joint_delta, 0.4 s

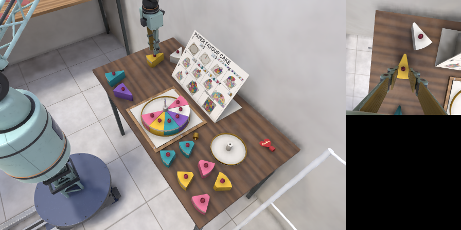R joints -16 50 99 -1 31 17, 809 215 112, 0 -1 -100, -1 -100 1, 38. Torso joints 201. Base. Camera 265 -797 971, 33 49 -80, 83 -56 0

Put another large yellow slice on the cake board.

R502512500505486494500 B500500500
